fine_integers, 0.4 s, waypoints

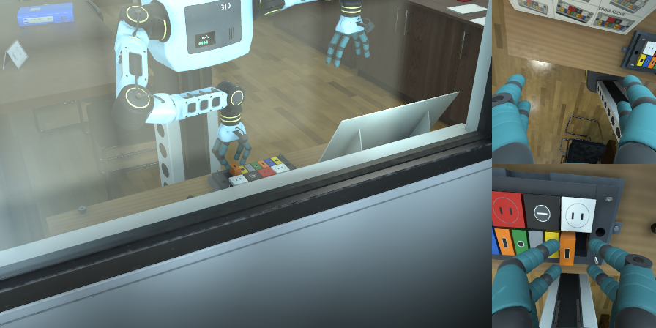R 271 -60 87, 0 -1 -100, -10 -99 1, 33, tips 19 -24 131, 19 25 131, -19 25 131, -19 -25 131. L 322 361 337, 0 0 -100, 0 -100 0, 112, tips 19 66 131, 19 -66 131, -19 -66 131, -19 66 131. Base. Camera 1537 -896 966, -71 49 -51, 59 81 -3
27128,-6014,8743,31315,-1639,-73,3290,1856,-2442,13098,1857,2469,13104,-1857,2480,13112,-1857,-2472,13083,32193,36115,33703,31382,-14,-13,11170,1857,6609,13105,1857,-6606,13105,-1857,-6606,13105,-1857,6611,13103,0,0,0

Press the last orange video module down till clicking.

27132,-7493,6683,31406,-82,-85,3286,1856,-2462,13102,1857,2524,13098,-1857,2490,13106,-1857,-2506,13076,32188,36068,33726,31393,-15,7,11170,1857,6610,13105,1857,-6606,13105,-1857,-6606,13105,-1857,6613,13102,5,3,1
